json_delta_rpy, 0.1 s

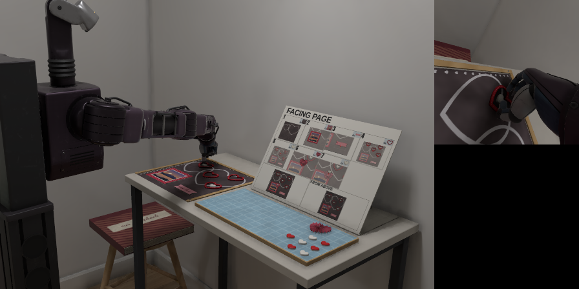R 650 125 14, 1 2 -100, 75 66 2, 13, tips 14 21 91, 14 57 92, 5 36 62, -9 35 54, -18 32 49. Base. Camera -481 -1122 564, 67 69 -27, 72 -69 1

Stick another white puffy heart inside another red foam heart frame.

{"arm": {"position": {"x": 0.5, "y": -0.2, "z": -0.8}, "grip": 0.08, "thumb": {"thumb_x": 0.1, "thumb_y": 2.5, "thumb_z": 0.0}, "index": {"index_x": 0.7, "index_y": -2.5, "index_z": 0.0}, "ring": {"ring_x": 0.0, "ring_y": -1.1, "ring_z": 0.9}}}
